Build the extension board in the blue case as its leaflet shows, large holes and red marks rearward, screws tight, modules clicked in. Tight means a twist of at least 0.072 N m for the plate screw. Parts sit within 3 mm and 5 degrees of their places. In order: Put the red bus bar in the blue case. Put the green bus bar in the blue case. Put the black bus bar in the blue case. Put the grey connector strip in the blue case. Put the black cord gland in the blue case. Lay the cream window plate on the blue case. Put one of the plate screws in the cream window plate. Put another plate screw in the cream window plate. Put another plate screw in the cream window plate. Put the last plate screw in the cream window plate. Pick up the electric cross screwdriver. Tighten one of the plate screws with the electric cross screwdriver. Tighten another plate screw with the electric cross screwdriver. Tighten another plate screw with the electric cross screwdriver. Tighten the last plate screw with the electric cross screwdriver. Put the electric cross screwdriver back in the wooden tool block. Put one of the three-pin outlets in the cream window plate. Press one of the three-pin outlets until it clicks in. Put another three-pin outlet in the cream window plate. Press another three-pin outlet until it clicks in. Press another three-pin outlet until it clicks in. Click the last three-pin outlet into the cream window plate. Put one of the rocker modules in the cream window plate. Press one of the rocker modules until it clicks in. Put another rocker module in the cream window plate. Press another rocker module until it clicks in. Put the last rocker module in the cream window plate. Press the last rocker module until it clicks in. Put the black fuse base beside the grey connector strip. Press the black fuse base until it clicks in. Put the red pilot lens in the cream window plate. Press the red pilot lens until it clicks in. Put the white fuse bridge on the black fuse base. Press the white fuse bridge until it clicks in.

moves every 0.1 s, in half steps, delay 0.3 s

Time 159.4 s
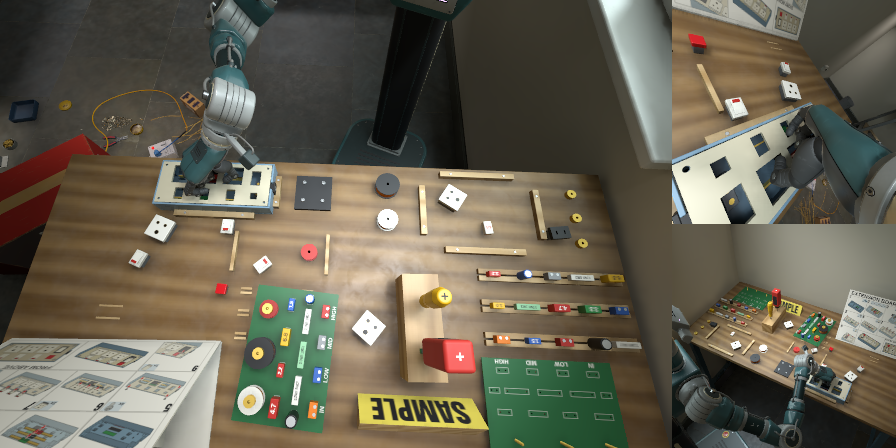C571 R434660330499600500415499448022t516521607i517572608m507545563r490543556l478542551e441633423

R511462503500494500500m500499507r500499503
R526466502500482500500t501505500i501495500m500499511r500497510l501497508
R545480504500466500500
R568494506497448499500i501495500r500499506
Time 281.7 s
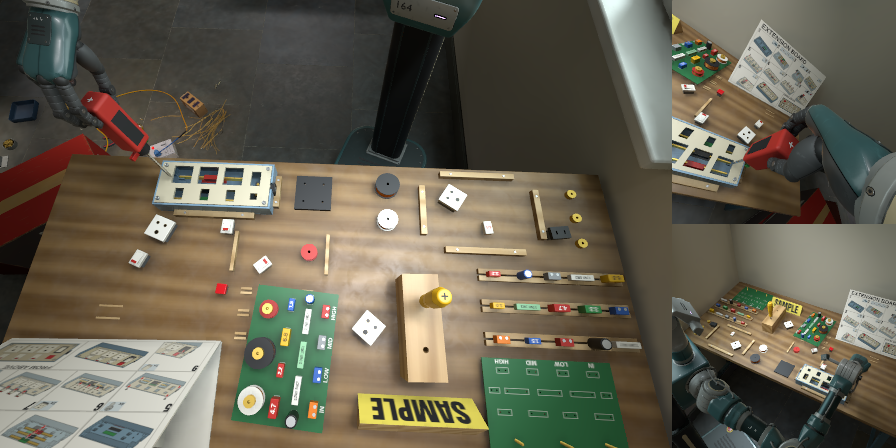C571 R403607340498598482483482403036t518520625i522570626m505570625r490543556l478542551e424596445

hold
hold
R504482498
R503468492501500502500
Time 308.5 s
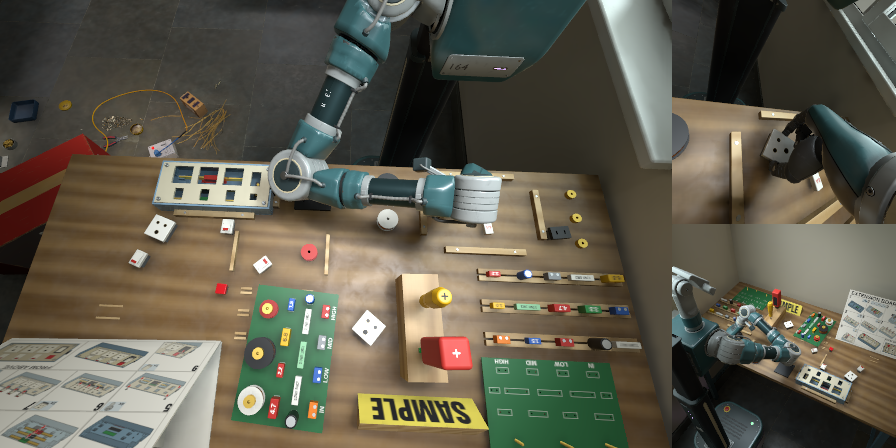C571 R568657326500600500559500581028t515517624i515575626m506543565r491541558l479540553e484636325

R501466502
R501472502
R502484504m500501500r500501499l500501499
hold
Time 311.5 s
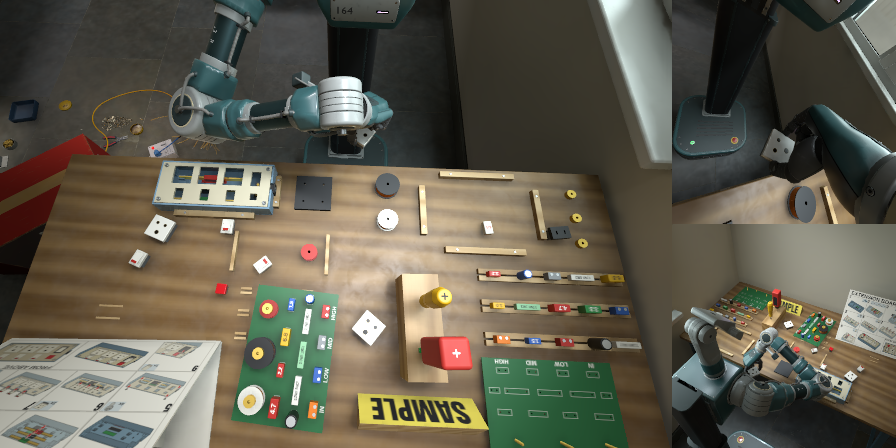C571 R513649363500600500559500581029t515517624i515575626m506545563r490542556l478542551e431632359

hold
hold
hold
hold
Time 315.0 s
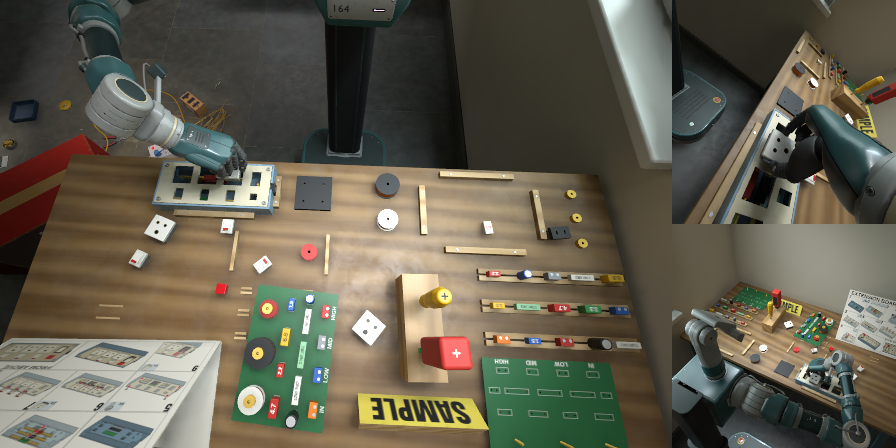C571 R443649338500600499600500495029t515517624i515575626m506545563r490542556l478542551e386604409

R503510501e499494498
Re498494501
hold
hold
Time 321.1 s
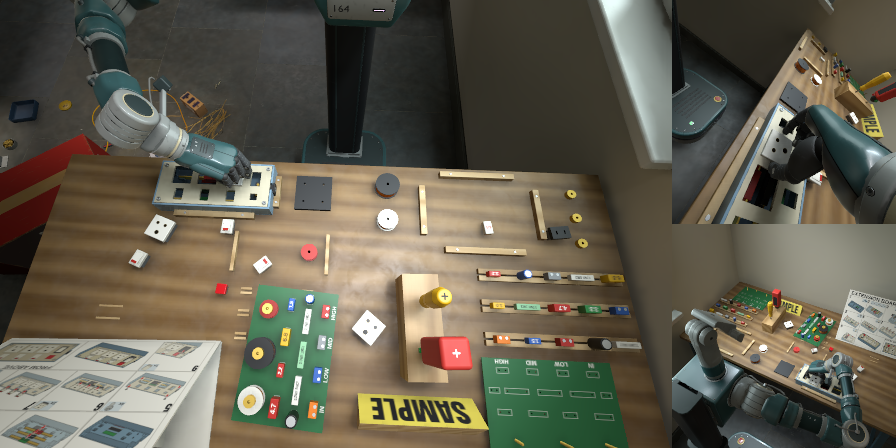C571 R443654337500600500600500495031t515515625i515578625m506544574r490540566l478539559e387606408

Rt500504500i500496500
Rt500510499i501492499m500500497r500500498l501500498
Rt500513498i501489498r500500497
Rm500500497l501500497
Rt501513498i501488498m500500497r500500497
Rt501512498m500500497r500500497l500500498
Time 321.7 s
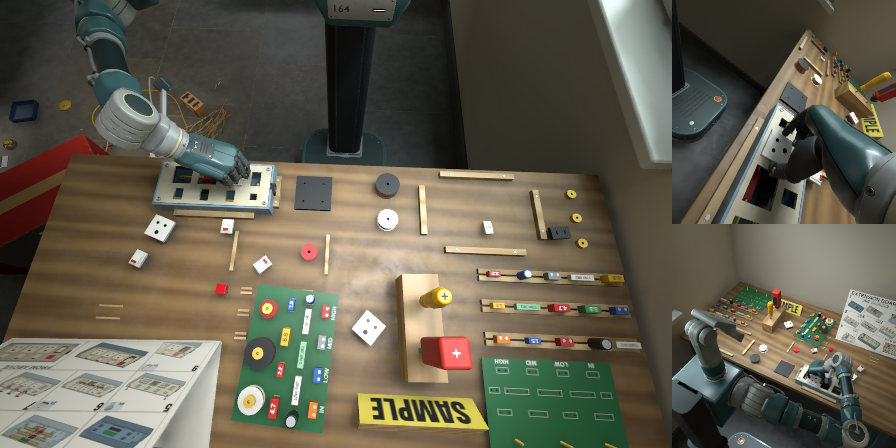C571 R443654337500600500600500495029t515516625i515577625m506544572r490540565l479539559e387606408

Rm500500497l500500498
Rm500500497r500500497l500500498
R503496501
R503490501m500500497r500501497l500501498
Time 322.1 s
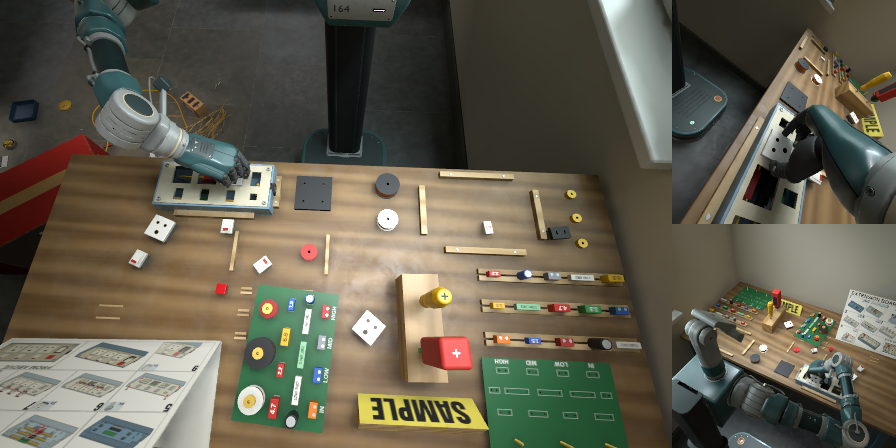C571 R443654337500600500600500495028t515517624i515576625m506544568r490540561l479540555e387606408

hold
hold
Rt500507499m500501498r499501499l500501498
Rt500506499i501493499m500501499r499502499
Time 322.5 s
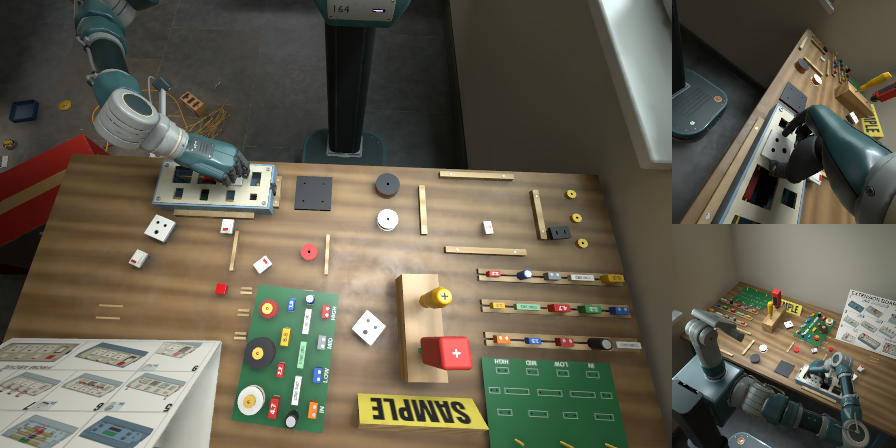C571 R443653336500600500600500495021t516522624i515571624m506544565r490540558l479540553e387606408

Rt500508499i501492499
hold
Rr500501499
hold
Rm500500499
Rt500503499i501496499m500500502r500499502l500500501
Rt500495500i500505500m500500506r500499504l500499503
Rt500490501i500510501m500499511r500497507l501498507
Rt499488501i499512501m500499508r500498508
Rt499488501i499510501m500500505r500499505
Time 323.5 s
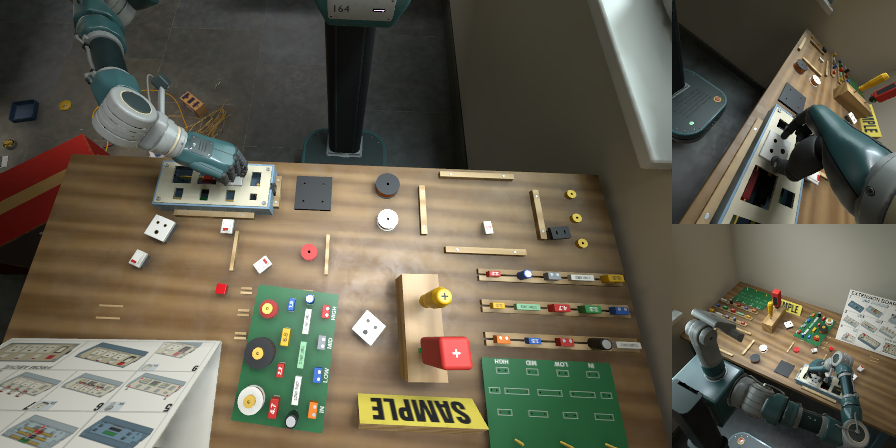C571 R443652336500600500600500495019t516523624i515570625m506544564r490542557l478541552e387606408

Rt500494500i500503500r500500502l500500502
Rt500499500m500500501r500500501
Ri500499500l500500501
Rt500502500
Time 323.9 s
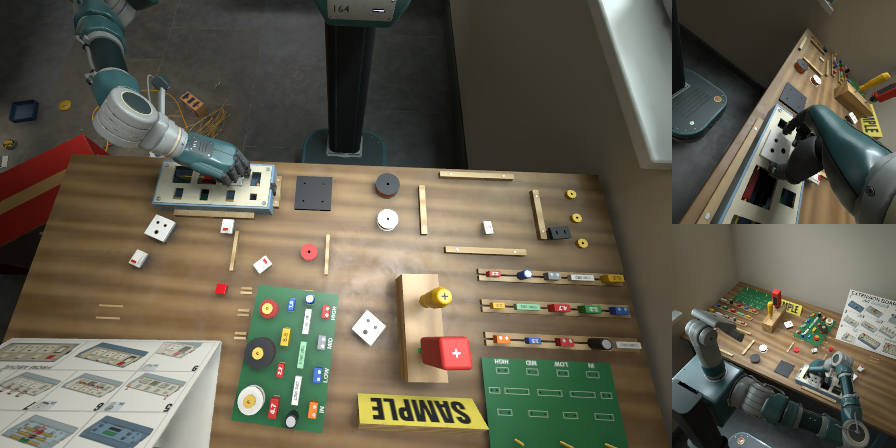C571 R443653337500600500600500495037t515511625i515582626m506544574r490540565l479539558e387606408

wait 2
R504482500
R509466495500502500500
R523468479500506500500
R541482461500510500500t500498500i500502500
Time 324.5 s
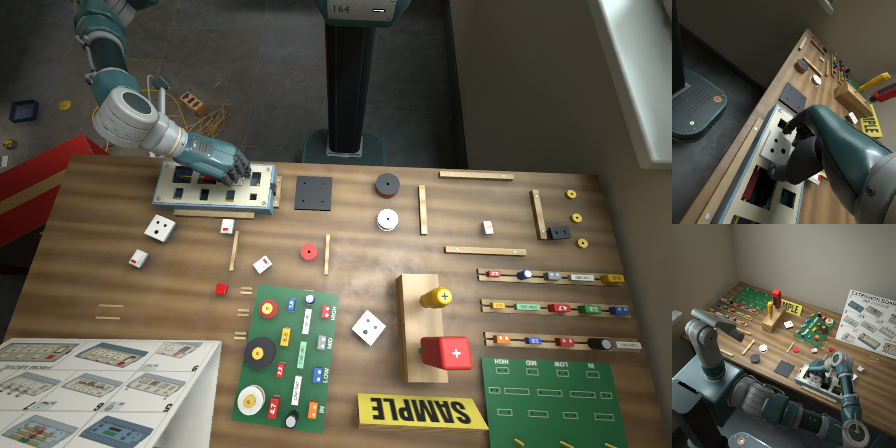C571 R443653337500600500600500495035t515512625i515581626m506544574r490540566l478539559e387606408

R562494437500514500500
R576498420500518500500
R586498413500522500500
R588498412500522500500t500499500
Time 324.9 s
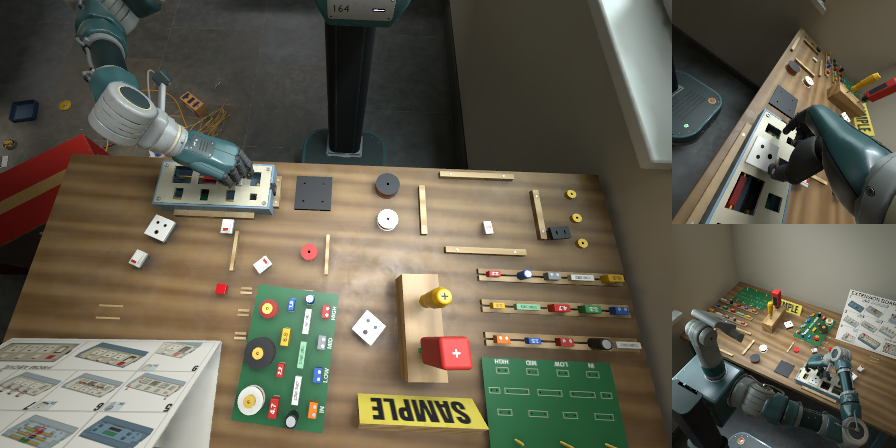C571 R449647330500600500599500490036t515512625i515582626m506544574r490540566l478539559e390612398

R588498410498522501500
R588498410498522501500
R588498410497522499500
R588498410497524499500
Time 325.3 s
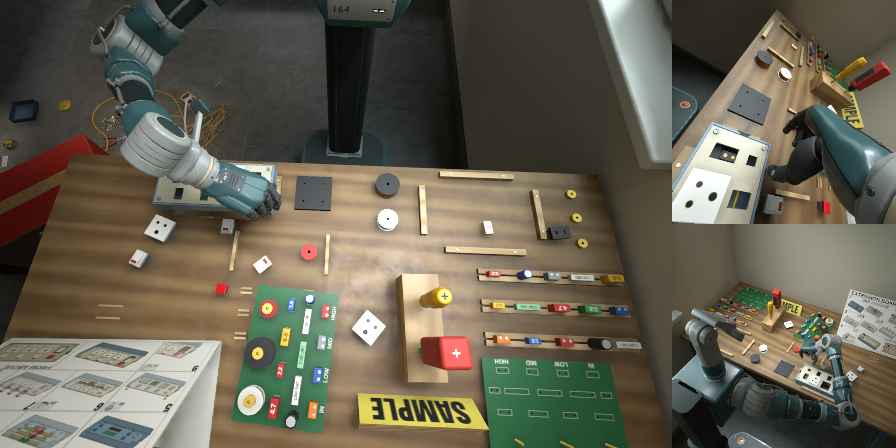C571 R466647312500600501597500475038t515510625i515583626m506544574r490540566l478539559e403620378

R588500410498524501500
R588500410498522501500e582488427
R588500408497522499500
R586498409497522499500
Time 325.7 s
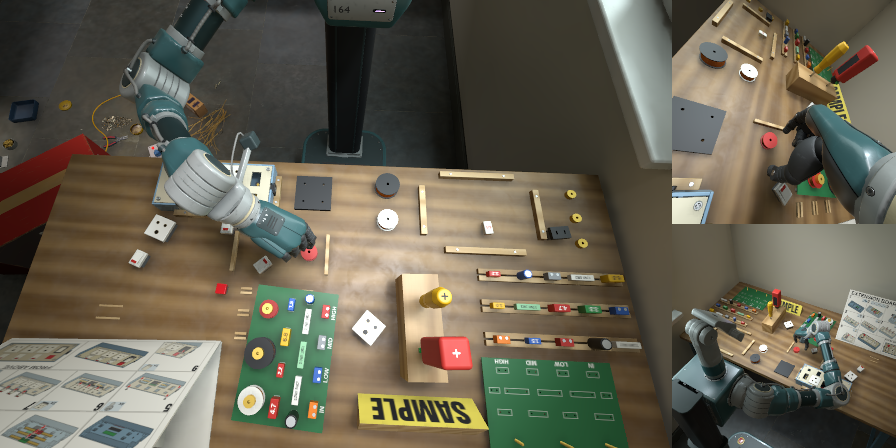C571 R486647290500600501591501458039t515510625i515583626m506544574r490540566l478539559e419622361

R587500411498522501500
R586500413498522501500
R575500423497520499500
R560504438497516499500
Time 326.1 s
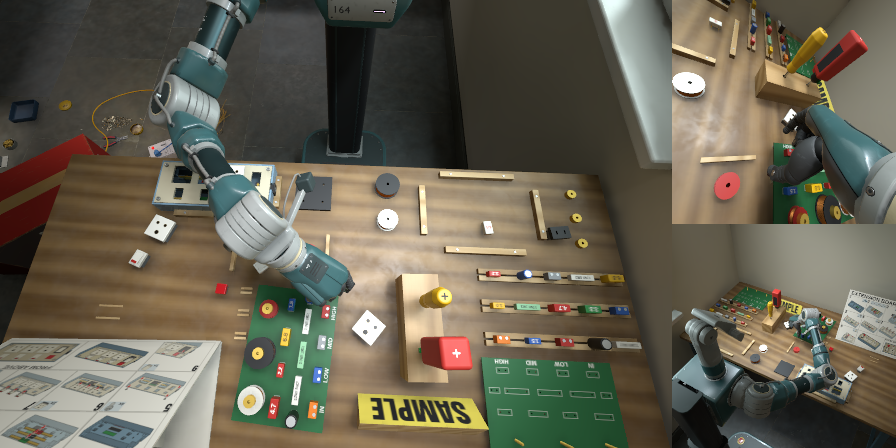C571 R502647273500600501584501446039t515510625i515583626m506544574r490540566l478539559e439618347

R538516460498512501500
R522530477
R509542491
R504544498
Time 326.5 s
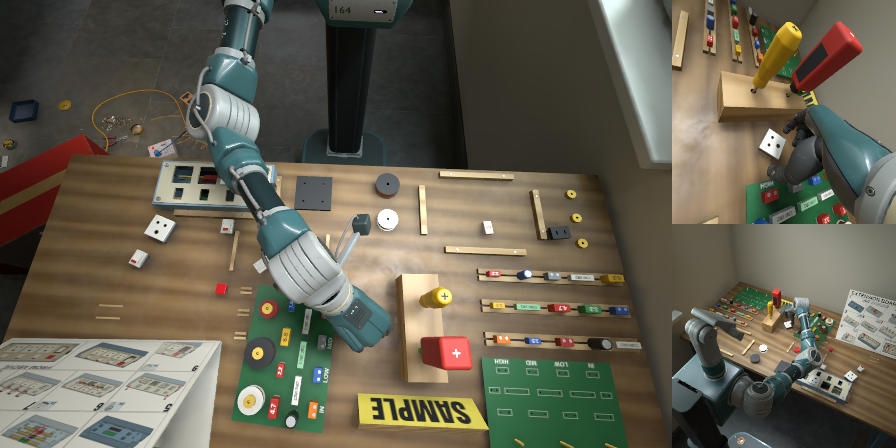C571 R516648257500600501577501436039t515510625i515583626m506544574r490540566l478539559e456612340

R501528502
hold
R502500504
hold
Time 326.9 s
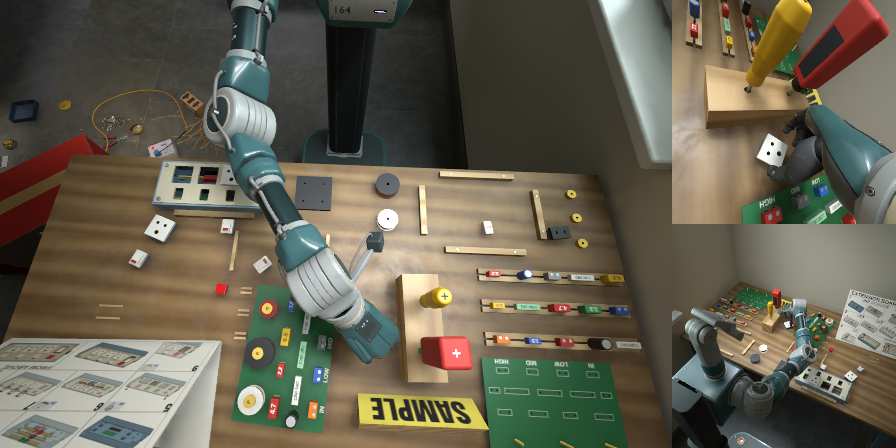C571 R518656255500600501576501435039t515510625i515583626m506544574r490540566l478539559e459615340

hold
R501498502
hold
hold
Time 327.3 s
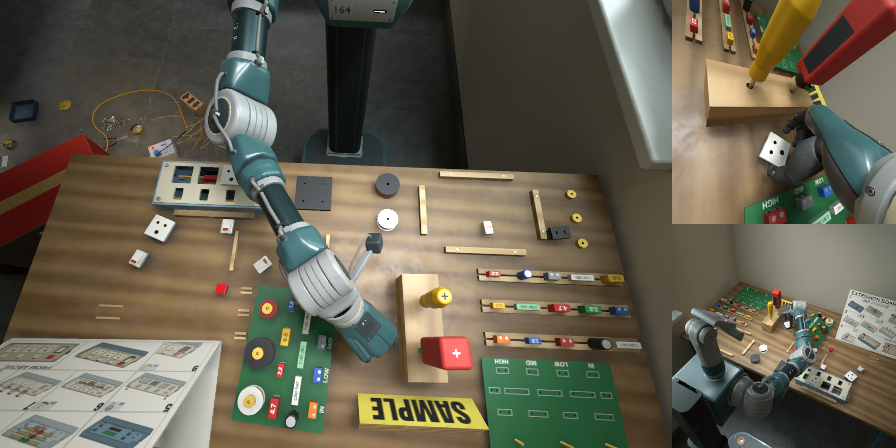C571 R518656255500600500576500435039t515510625i515583626m506544574r490540566l478539559e459615341

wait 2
R501508502498502501500
R498516501
R498520501
R501518502
R504510503
R502504504500500500500
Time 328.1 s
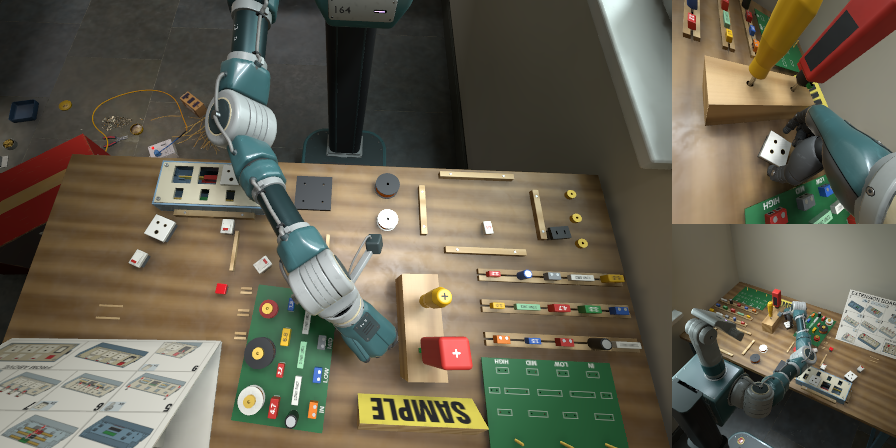C571 R517659255500600500575500434039t515510625i515583626m506544574r490540566l478539559e459616341

hold
Rt500505500i500496500
R501498502
Ri500496500
Rt500504500i500495500
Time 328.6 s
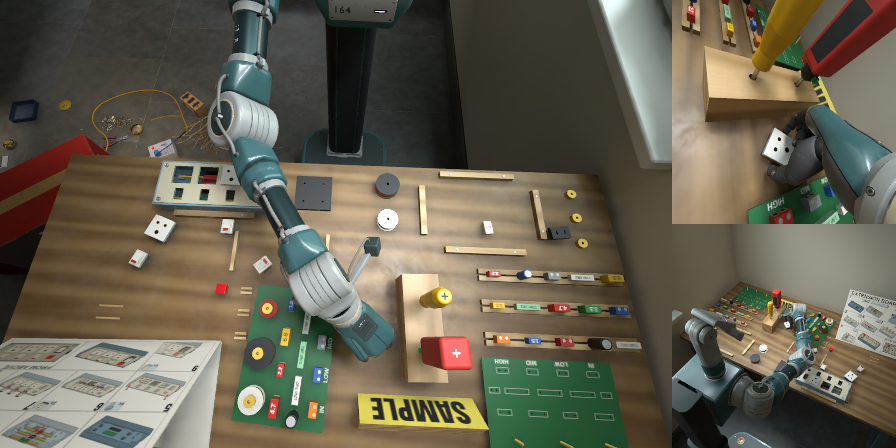C571 R517661255500600500575500434039t515510625i515583626m506544574r490540566l478539559e459617341

Ri500495500
Rt500504500i500494500
Rt500502499i500496499
Rt501509499i501491499m500500498r500501498l501500499
Rt501516497i502485497m500500497r500500497l501500497
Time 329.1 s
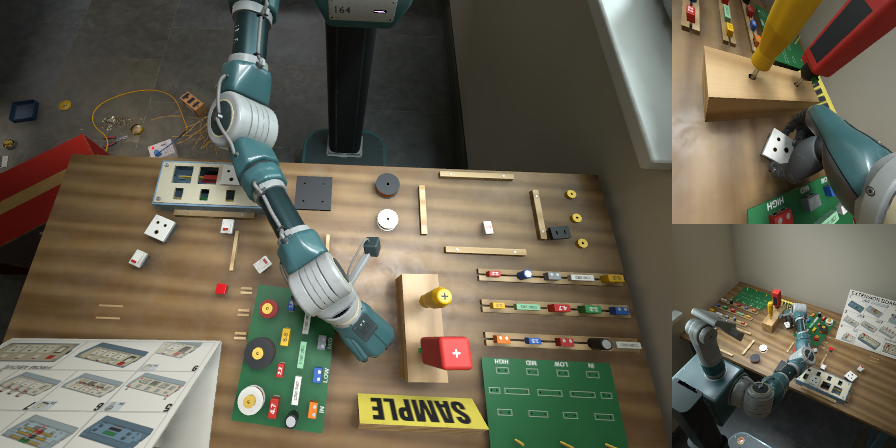C571 R517661255500600500575500434030t515515625i515577626m506544574r490540566l478539559e459617341

Rt501518497i502483497m500500497
Rt501519497i502482496m500500497r500500497
Rm500500497r500500497l500500498
Rm500500497l500500498
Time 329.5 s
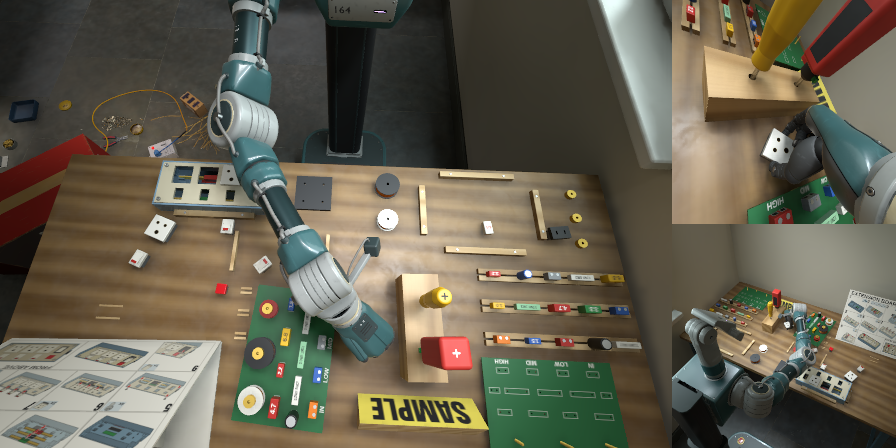C571 R517661255500600500575500434028t515517624i515575625m506544571r490540563l479539557e459617341

Rm500500497r500500497l500501498
hold
Rm500500497r500501497l500501498
hold
Rm500500497l500501498
R502496504
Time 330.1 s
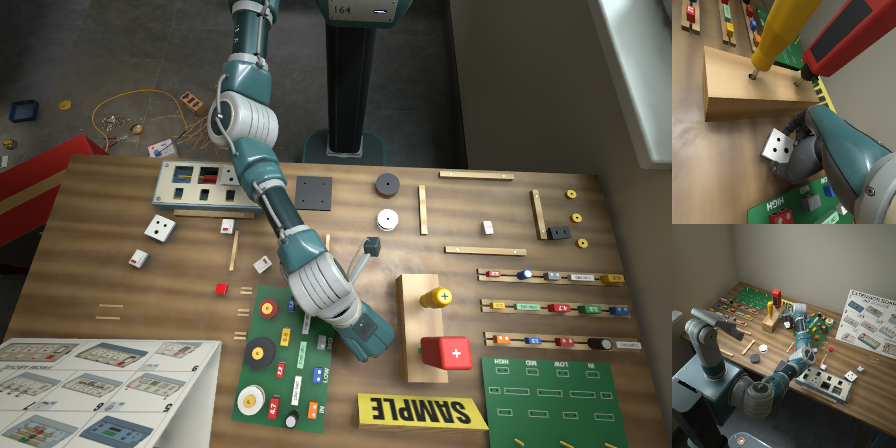C571 R517661255500600500575500434028t515517624i515575625m506544566r490541558l478541553e459617341

Rm500501498r500501499l500501498
hold
hold
R503480501r499501499
R501458502
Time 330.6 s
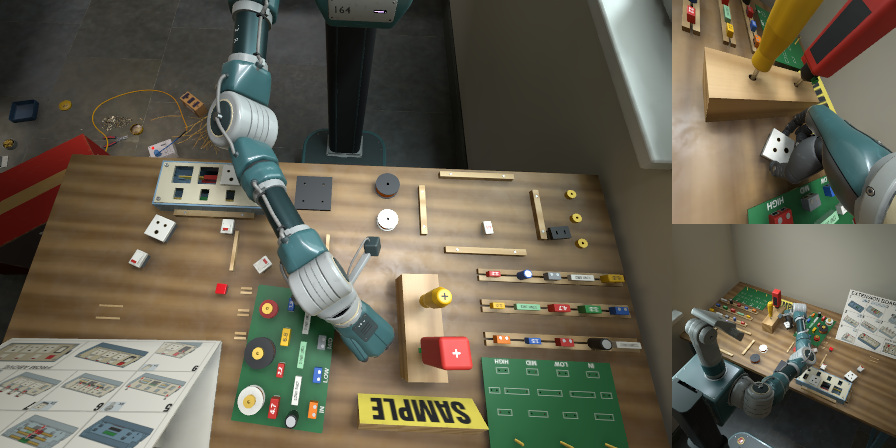C571 R517660255500600500575500434028t515517624i515575625m506544563r490541557l478542551e459617341

R502436504
R497432508
R483442520500496500500
R464462534500492500500e448496509
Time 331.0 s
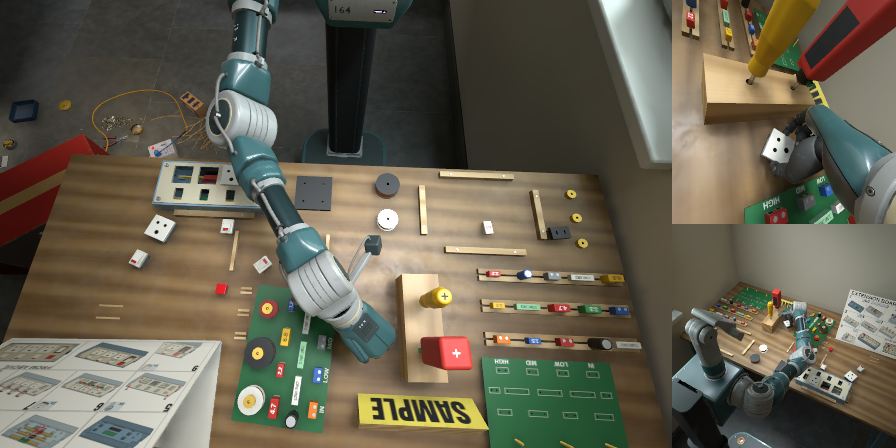C571 R517655255500600500575500434028t515517624i515575625m506545563r490542556l478542551e458614340

R442482554500488500500e422514522
R426494570500484500500e406526537
R414500582502480499500e400528547
R410500587502480499500
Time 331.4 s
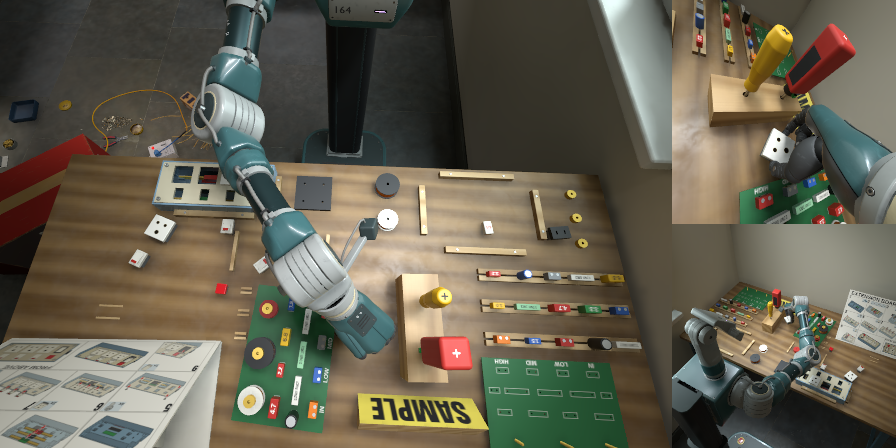C571 R512645260500600499577500437028t515517624i515575625m506545563r490542556l478542550e447614342

R408500588503480501500
R408500588501478502500
R408500588501478502500
R406500589502478499500
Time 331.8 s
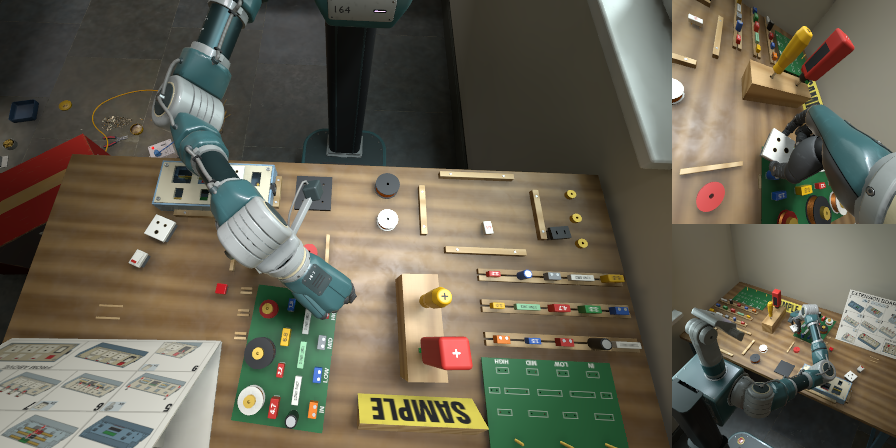C571 R494645277500600499585500447028t515517624i515575625m506545563r490542556l478542550e426619354

R406500589502480499500
R406500589503480501500
R406500589503480501500
R406500589503478501500
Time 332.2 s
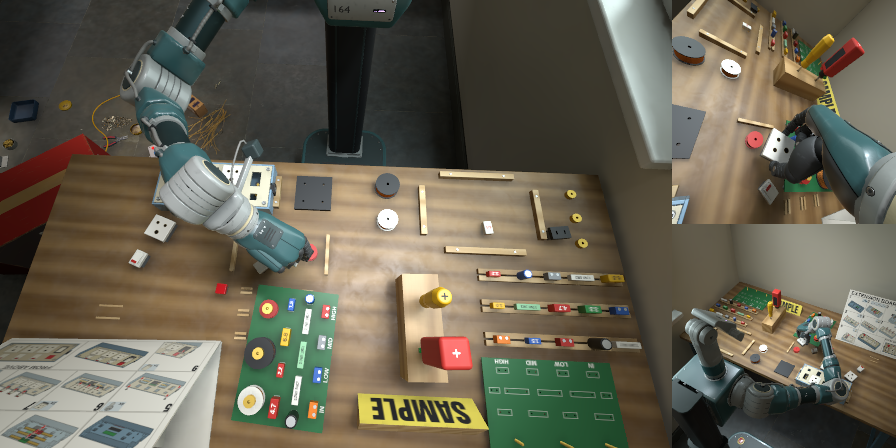C571 R474644295500600499592500461028t515517624i515575625m506545563r490542556l478542550e408620370

R406500589503478501500
R407500586500478500500e445456594
R407500586500480500500e450444595
R411500584503480501500
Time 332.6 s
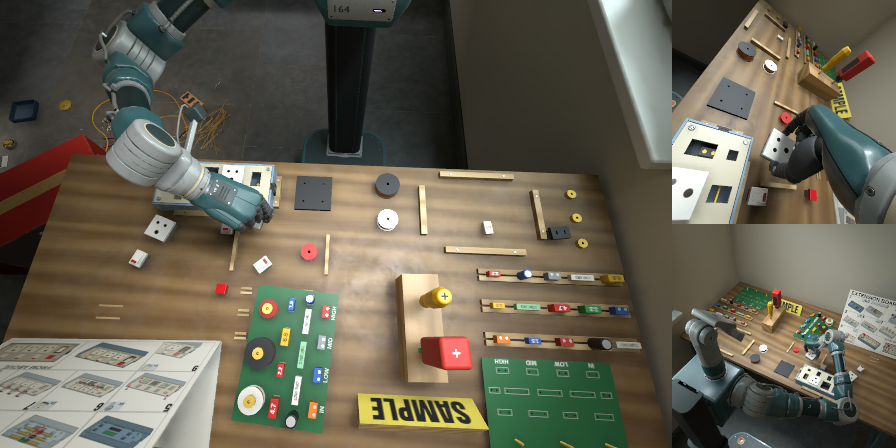C571 R452645316499600500597501477028t515517624i515575625m506545563r490542556l478542550e395616389

R425500572503482501500
R441502555500486500500
R464514534500492500500
R482524518
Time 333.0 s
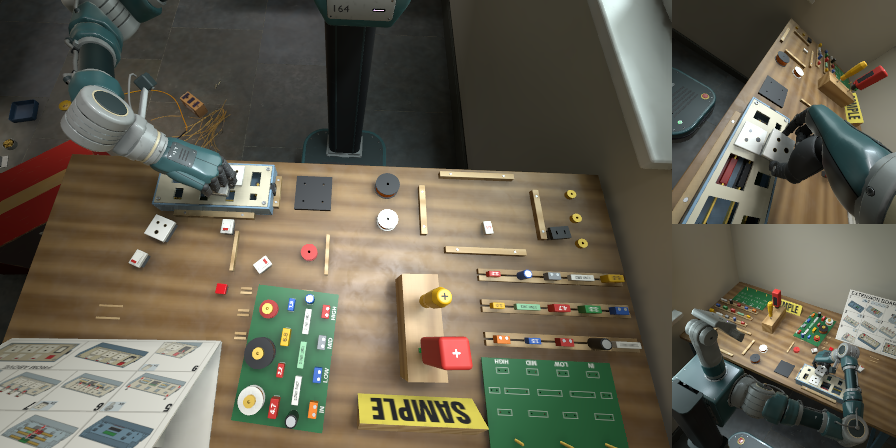C571 R434645332500600500600501491028t515517624i515575625m506545563r490542556l478542550e386604407

R495520507
hold
hold
hold
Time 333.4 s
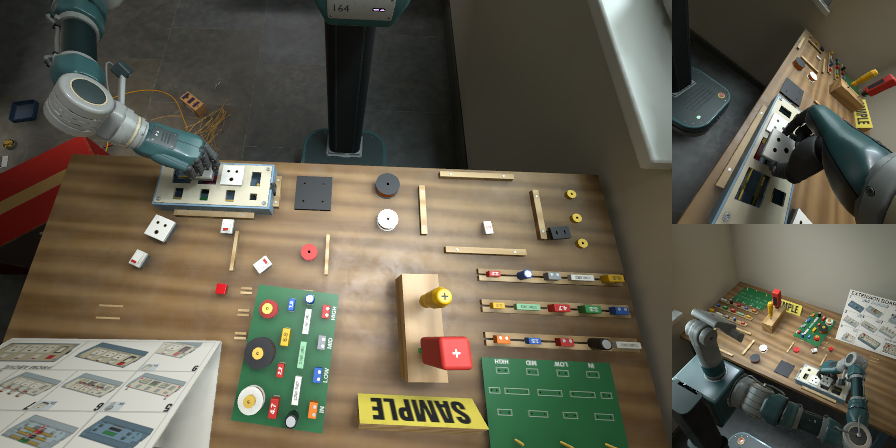C571 R429648337500600500600500494028t515517624i515575625m506545563r490542556l478542550e385599413

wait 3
R503508501503498501500
R504516503
R503518501
R503516501
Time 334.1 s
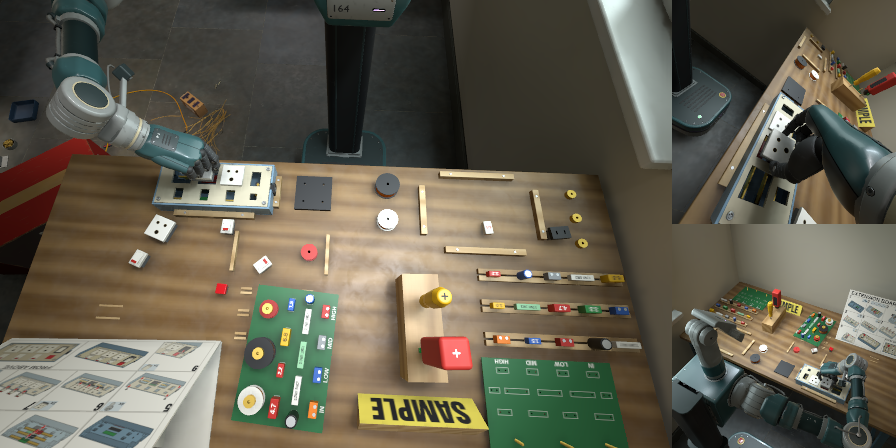C571 R428649337500600501600500495028t515517624i515575625m506545563r490542556l478542550e385600412

R504510503
hold
hold
hold
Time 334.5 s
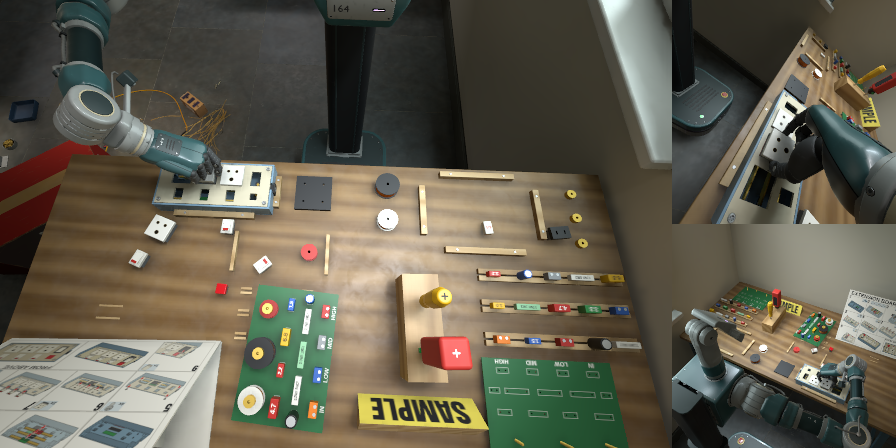C571 R429652337499600502600501495028t515517624i515575625m506545563r490542556l478542550e385601412

hold
R501504502
R501508502t502517497i502483497r500501500
R501508502t501506499i501495499r500501500
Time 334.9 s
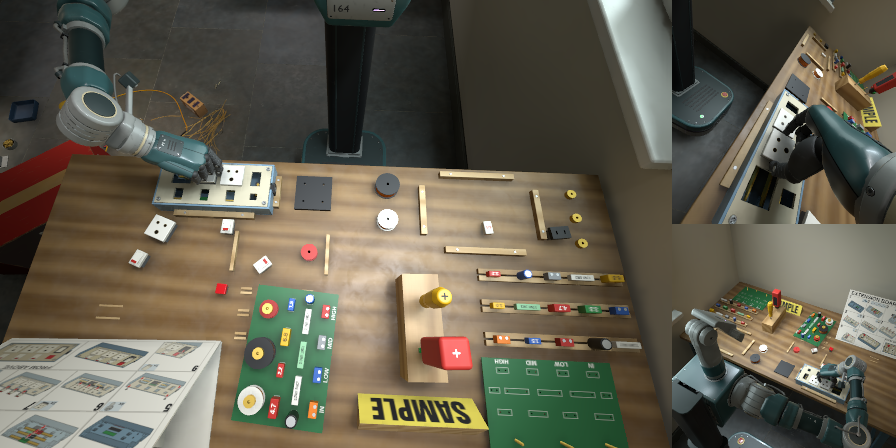C571 R429652337499600502600501495028t515517624i515575625m506545563r490542556l478542550e385601412

R503506501501500502500t500499500i500501500r500499500
Rt500499500i500502500r500499500
Rt500499500i500503500
R502506504t500498500i500504501
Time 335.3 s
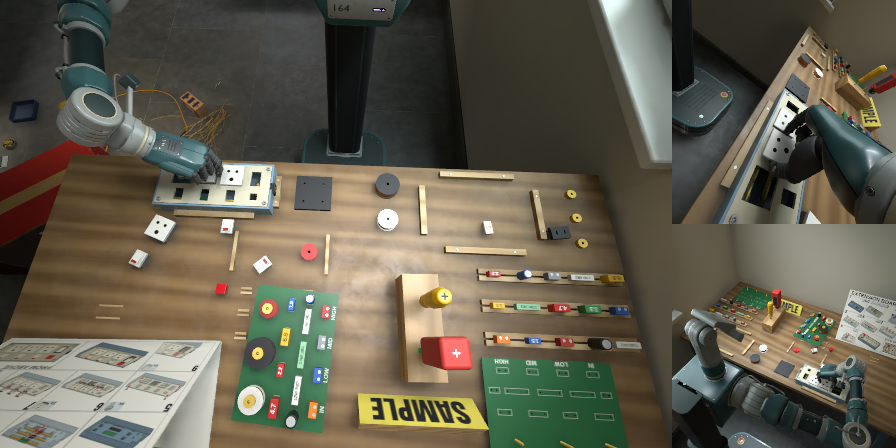C571 R429653337500600502600500495029t515515624i515575625m506545563r490542556l478542551e385601412

Rt500497500i500506501
Ri500507501
Ri500508501
Ri500509501
Ri499510500
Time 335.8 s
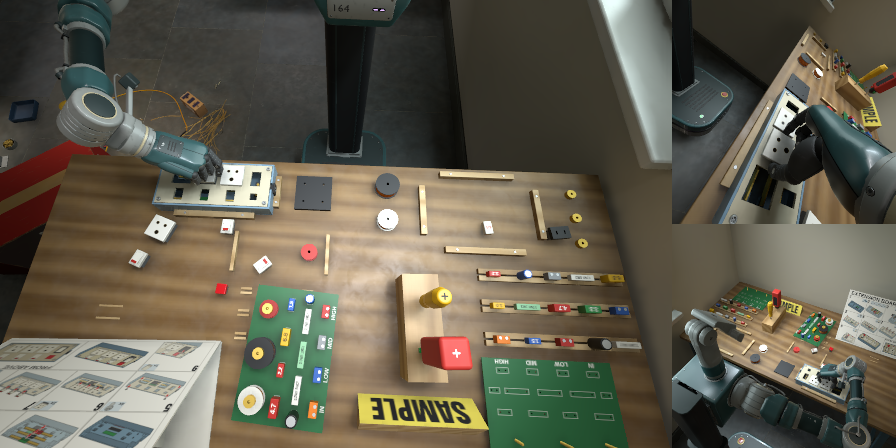C571 R428653337500600502600500495033t515512624i515575625m506545563r490542556l478542550e385601412

Ri499510500
Ri499511500
Ri499511500
R505504502i499512500
R505492502
R506480504500498500500i500513500
R509478504500488500500
R511484508500476500500t500501500i500501500m500499503r500499502l500499501
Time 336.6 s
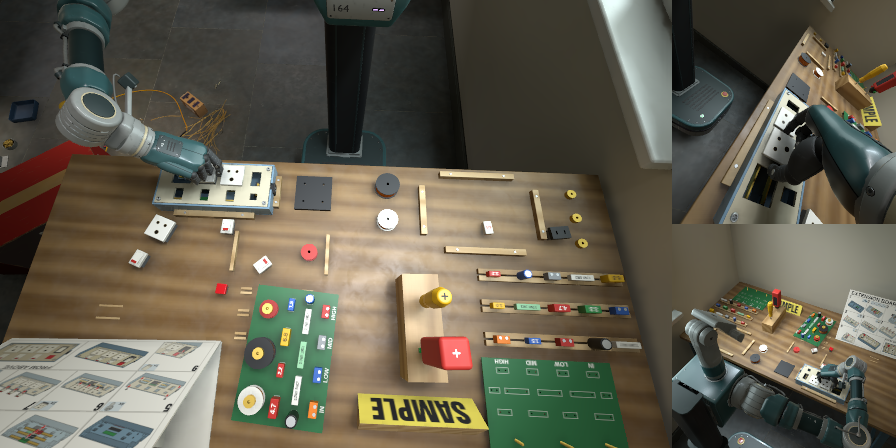C571 R428652337499600502600501495035t515511624i515579625m506545563r490542556l478542550e385601412

R513492511500464500500i500493501m500500506r500499506l501498505
R514496513498454501500i500492501m500498507r500500505l500499504
R514500515498450501500m500500506r500500503l501498504
R517500516500448500500m500500505r500500502l500499504
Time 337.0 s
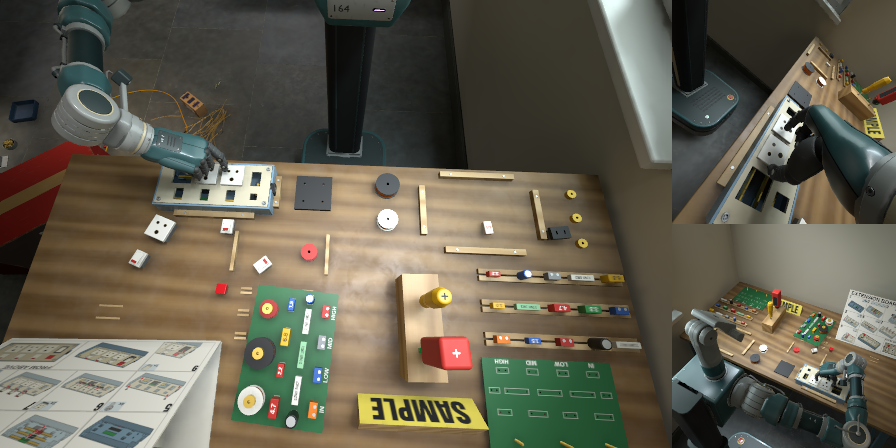C571 R430649339500600501599500515037t515512624i514585625m506544567r490541560l478540553e386604409

R517498516500448500500r500500502l501499504
R517500516500450500500m500500502r500500502
R514500513500456500500m500500501r500500502
R513502511500466500500r500500502l500500501
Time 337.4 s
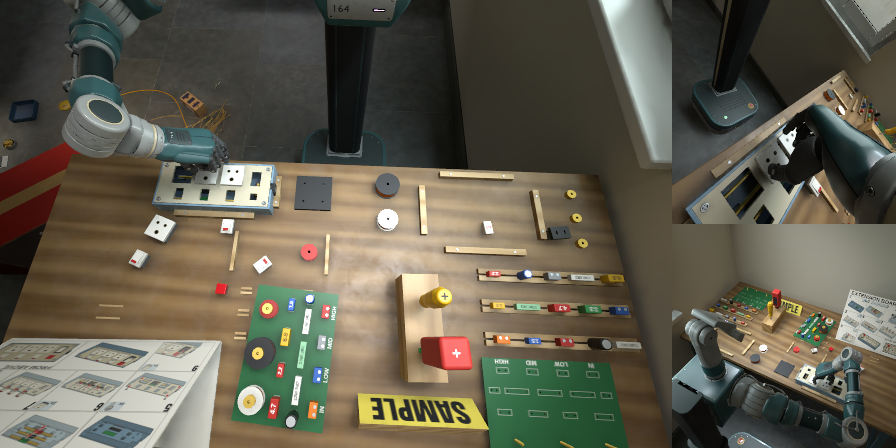C571 R433649341500600500589500546035t515512624i515581626m506544573r490541562l478539558e389610402

R509512509500480500500r500500502
R505526506
R503532505
R503532505
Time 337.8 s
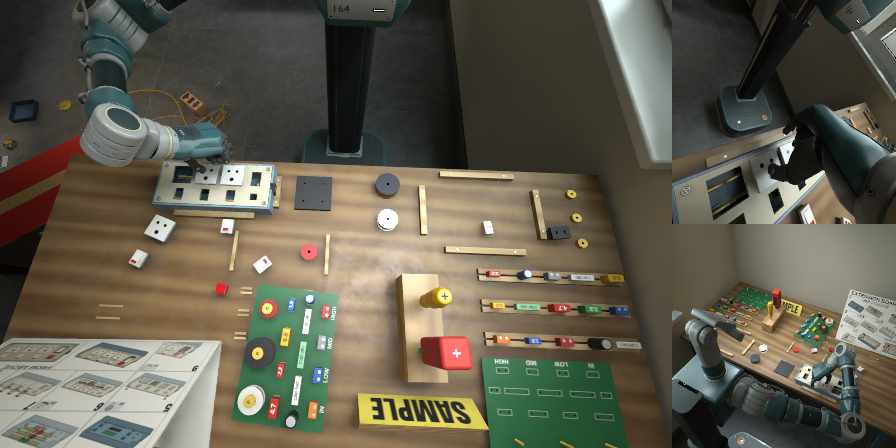C571 R435650343500600500574500567035t515512624i515581626m506544574r490541565l478539559e391613397

R502532504t500501500
hold
Rt501504501
hold
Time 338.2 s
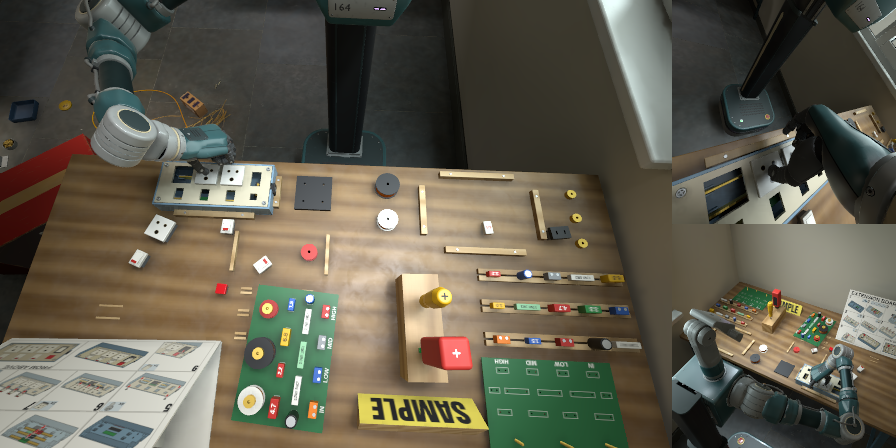C571 R435652344498600497574503567037t514510624i515581626m506544574r490541565l478539559e391613398

Rt502504502
Rt502504502
R501526502
R501512502t502504501e501500497
R500500500
